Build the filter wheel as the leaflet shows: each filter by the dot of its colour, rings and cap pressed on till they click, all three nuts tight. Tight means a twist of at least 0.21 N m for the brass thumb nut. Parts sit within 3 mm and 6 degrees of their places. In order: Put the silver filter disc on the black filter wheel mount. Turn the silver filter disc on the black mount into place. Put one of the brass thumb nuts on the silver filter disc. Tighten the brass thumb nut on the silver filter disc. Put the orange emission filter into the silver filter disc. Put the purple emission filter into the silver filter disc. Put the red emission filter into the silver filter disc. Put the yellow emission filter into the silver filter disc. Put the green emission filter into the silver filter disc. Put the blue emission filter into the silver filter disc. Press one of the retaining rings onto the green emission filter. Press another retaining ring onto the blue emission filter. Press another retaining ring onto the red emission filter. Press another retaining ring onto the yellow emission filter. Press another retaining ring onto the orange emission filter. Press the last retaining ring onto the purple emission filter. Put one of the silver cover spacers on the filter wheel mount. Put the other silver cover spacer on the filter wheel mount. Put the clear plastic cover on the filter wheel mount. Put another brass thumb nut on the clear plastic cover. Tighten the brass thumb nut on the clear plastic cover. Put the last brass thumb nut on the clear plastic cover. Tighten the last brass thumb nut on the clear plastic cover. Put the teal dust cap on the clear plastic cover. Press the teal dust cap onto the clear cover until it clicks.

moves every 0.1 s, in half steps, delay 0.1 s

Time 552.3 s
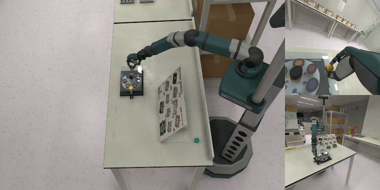C558 R458895554480596483425496566010t510530623i517565625m506545562e555789521

R504504503481528515500
R500502500481524515500
R497502499490516510500t510518494i501485495
R496502500496506505500
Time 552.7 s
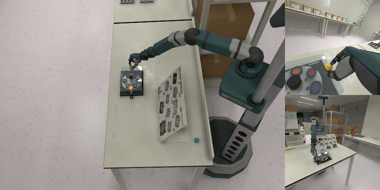C558 R459895555466591475439500580008t512531623i516564625m506545562e555788522

hold
hold
Rt506509498i501492498
R495502498502496499500t500499500i500499500
R492500498513482491500t500498500i500502500
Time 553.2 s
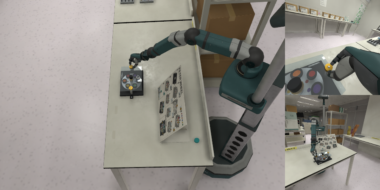C558 R459895555464590474442500581008t511532623i515564625m506545562e555788522

R491500496526466481500t501496500i500504500
R491500496533456477500t502493500i500506500m500500502
R493500495536452478500t504492501i500507500m500498507
R495500496535452481500t505492501i500504500m500499508
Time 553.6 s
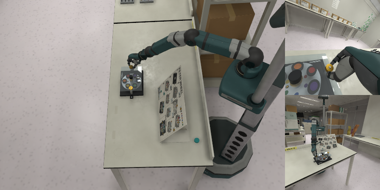C558 R458895554479596482426496567014t511527623i515568625m506545563e555789521

R498500496534454484500t504494501m500498508
R497500495535454485500t503495501m500500506
R499500494536454487500m500500503
R499502494537454489500m500501502
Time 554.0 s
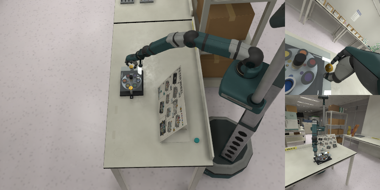C558 R458895554495600503407494537022t517520624i515572625m506543572e554790520

R501504493538454491500t499499501
R500504491538454495500
R501506490539454497500t498500501i500499501
R502508492542456498500t498501500
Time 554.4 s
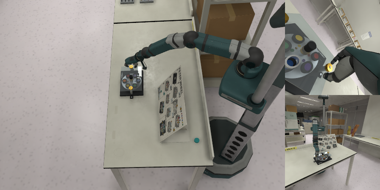C558 R458894554496596529400495502024t517519625i515572625m506544574e553789518

R503508494540460499500t498507499i500496500
R501504497525474500500t499508499i500494500
R499502498i500494500
Rt500505500i500495500
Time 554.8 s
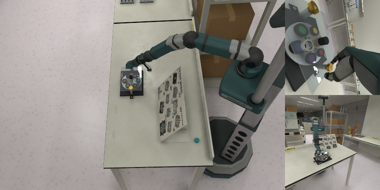C558 R458895554487585550403501474016t515525624i515569626m506544574e553788516

Rt500504500i500499500
R502500499500500500500t500504500
Rt501505499i501492498
R500500500t502518494i503478493m500500498
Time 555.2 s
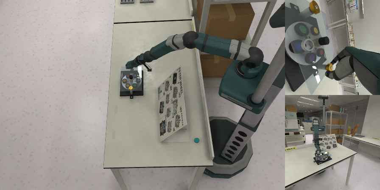C558 R458895554487585550403500474013t515528625i515568626m506544574e553788516

Rt504529488i506467486m500500497
Rt504533485i506465483m500500497
R500498500497502499500t505533485i507465484m500500497
R501498502490510499500m500500497
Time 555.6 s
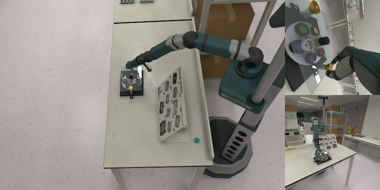C558 R458895554487585550403500474009t514530624i515565625m506544571e553788516

R500498504480520497500m500500497
R498496505475526495500m500500497
R499496507475526495500
R499496507476526497500t508535485i506467485m500500497
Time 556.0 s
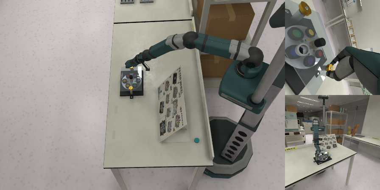C558 R457895554495592539401500487010t512529624i515564625m506544567e553790517

R501496506476528497500
R502498504477528499500m500500497
R501498502479526500500
R502498499486518499500
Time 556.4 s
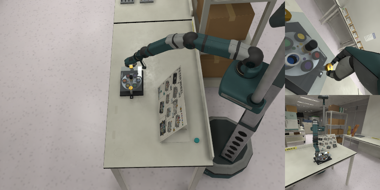C558 R458895555501597525400500505008t512531624i516563625m506544565e553792518

Rt510533485m500501499
hold
hold
R502498499494510501500
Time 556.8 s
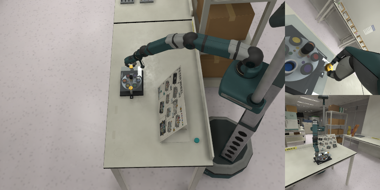C558 R458895555503598518401500513008t510531623i516563625m506545563e553793518

R502498499486520503500t512533485
R503498501483524502500
R503498501483522502500
R502498499489514501500t514533485i505469485
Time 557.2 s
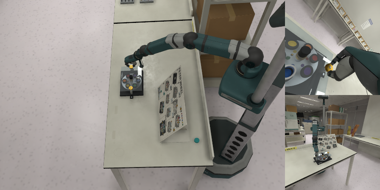C558 R458895555502600509403500526007t509532623i516562625m506545563e554793519

hold
hold
Rt513525491i504476490
Rt505509498i501491498
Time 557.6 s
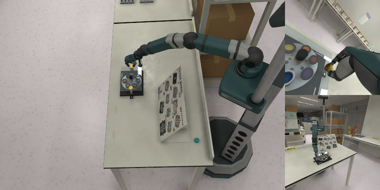C558 R458895555502600506405500530007t509532623i516562625m506545563e554793519

Rt499499500i497501500
Rt498496500i492503500
Rt501495500i498504500
Rt506490500i498509499m500499505
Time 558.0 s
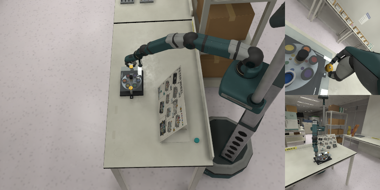C558 R458895554502600506405500530010t506530623i517565626m506545563e554793519

R502500504t508490501i497510499m500498507
Rt506494501i497506500m500499508
Rt503499501i499500500m500500506
Rm500500504
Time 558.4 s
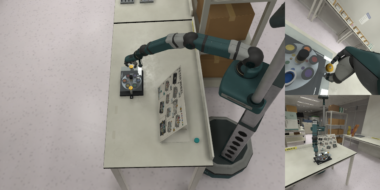C558 R458895554502600506405500530024t514520624i515575625m506543569e554793519

Rm500500503
hold
hold
Rt501500500
R499500498
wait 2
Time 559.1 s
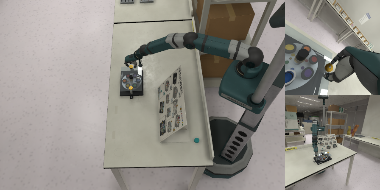C558 R458895554502600506405500530022t515521624i515573625m506543574e554793519

hold
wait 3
R501500497512484498500
R500500496524468498500t500501500
R501500493531460499500t500505499i500496499m500500499
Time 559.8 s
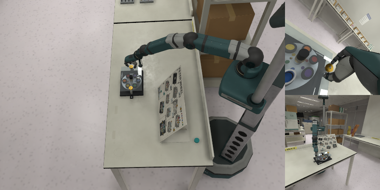C558 R458895554502599511403500522022t515521624i515573625m506543574e554792519

R502502492533460498500t500501500i500501500m500500501
R502502492534460500500t500504500i500497500m500501500
R502502495535462502500t500498501i500501501m500500501
R503504494533464502500t500498500
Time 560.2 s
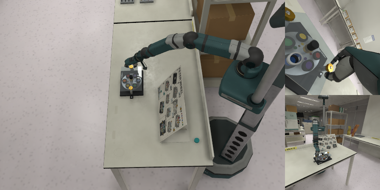C558 R458895554496594535400499493019t515524624i515571625m506543574e553789517

R503504494533468502500t500504500i500496500
R503504496522480502500i500495500
Ri500494500
Rt500504500i500495500
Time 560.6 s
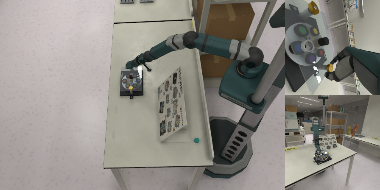C558 R458895553487586550403500474015t515526624i515569625m506543574e553788516

R500500500500500500500t500501500i500499500
Rt501512497i502487496m500500498
Rt502524492i504475491m500500497
Rt502522492i503478492m500500497
R500500500497502499500t502516495i502484495m500500497
R499498503487510498500m500500497
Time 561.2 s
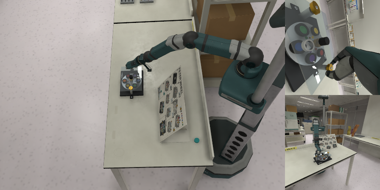C558 R458895553487585550403500474010t515529624i515565625m507543572e553788516

R498498505478520496500t503520494i503482494m500500497
R498496505473526496500t504523492i504478492m500500497
R499496507473528496500t505527490i504475490m500500497
R499498507474530498500t507530488i505472488m500500497
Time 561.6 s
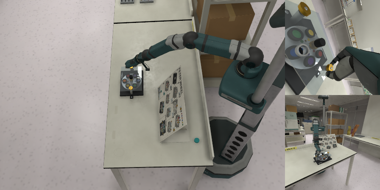C558 R458895553494591540401500486011t513529624i515565625m507543568e553789517

R499498507474530498500t508533486i506469487m500500497
R500496504475530500500t508534485i506469486m500500497
R499498503478528501500m500501498
R501498502487518500500m500501498
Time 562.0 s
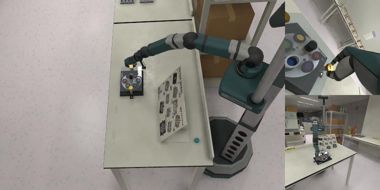C558 R458895554502598521401500510008t511530624i515563624m507543564e553792518

hold
Rt512533485m500501499
hold
R501498497497502499500
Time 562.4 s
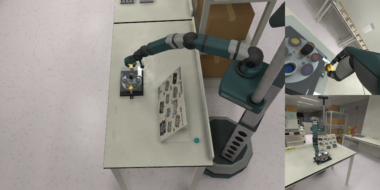C558 R458895554502599516401500515008t510531623i516563625m507545563e553793518

R502498499494510501500
R502498499488516502500t513533485
R502498499486520503500
R500498500486520503500t515533485
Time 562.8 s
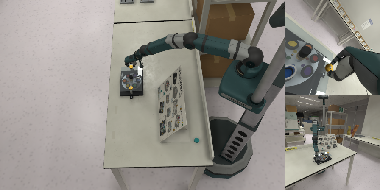C558 R458895554502599510403500523008t509531623i516563625m507545563e554793519

R502498499489514501500
hold
hold
R501498497t513525491i503477491
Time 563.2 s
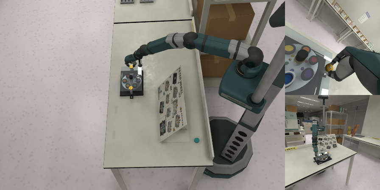C558 R458895555502600504405500531008t508531623i516563625m507545563e554793519

Rt505509498i501492498
Rt500499500i501501500
Rt500497500i501503500
Rt501495500i501504500
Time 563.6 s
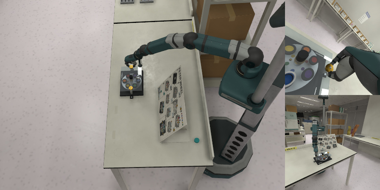C558 R458895554502600504405500531011t507529623i516566625m507545563e554793519

Rt506491500i500508500m500499505
R501500502t508491501i499509500m500499506
R502500504t506495501i499504500m500500506
Rt503499501m499500506
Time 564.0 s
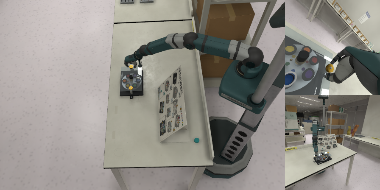C558 R458895554502600504405500531024t514520624i515574625m507544568e554793519

Rm499500505
Rm500499505
Rm500500502
Rm500500502
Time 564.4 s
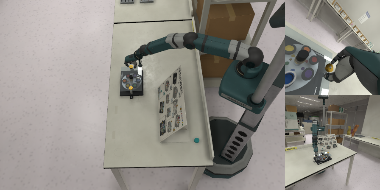C558 R458895554502600504405500531022t514521624i515573625m506543573e554793519

hold
R499500498
hold
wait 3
R508470477500498500500t501500500
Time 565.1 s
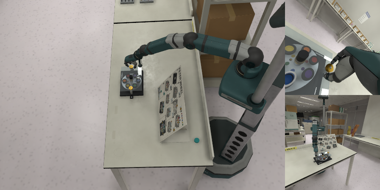C558 R458895554502600504405500531022t514521624i515573625m506544574e554793519

R519444451498496501500
R529446423498492501500
R535468406497490499500t500499500i500501500
R535480397497488499500
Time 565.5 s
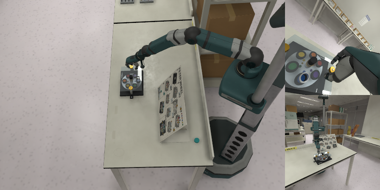C558 R463886540501600504404500526023t515521624i515573625m506544574e554775513

R537480396497488499500
R538480393497488499500t500499500
R538480393497486499500t500499500i500501500
R538480393497486499500
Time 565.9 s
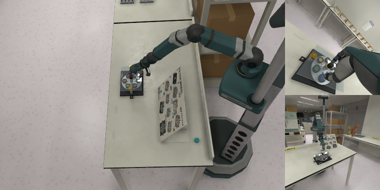C558 R469882521500600503402500519024t515520624i515574625m506544575e555765506

R536480394496486497500t500499500
R536480394496486497500t500499500
R538480393497484499500i500501500
R538482393499482498500t500499500
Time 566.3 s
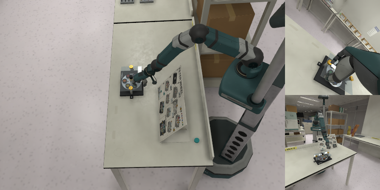C558 R478877497500600501400500507025t515519624i515575625m506544575e559754494

R537482391499482498500t500499500
R537482391499482498500
R537482391499480498500t500499500
R537484391500480500500
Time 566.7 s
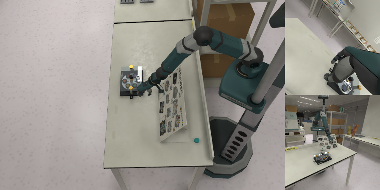C558 R485873475501600501400501493026t515518624i515575625m506544575e562747483

R537484391500478500500
R538486390502476499500i500501500
R538488390502474499500
R541490391503476501500
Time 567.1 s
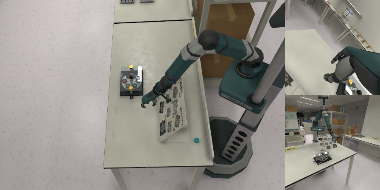C558 R491871455500600502402501478027t515518624i515576625m506544575e566745475

R545492394500476500500
R550494395500478500500
R554494398497480499500
R557494399496482500500
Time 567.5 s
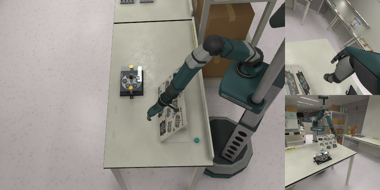C558 R502869431500600502408501460027t515518624i515576625m506544575e571742463

R560494401495484498500
R564494404495486498500
R565496406494486497500
R569498408494488497500
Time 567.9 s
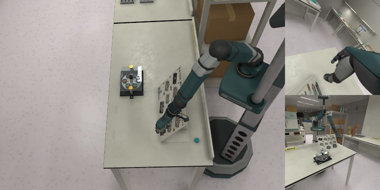C558 R512868414500600499413500451027t515518624i515576625m506544575e575741456

R571498409493488495500
R572498411493490495500
R577502415493490495500
R583508423492492493500
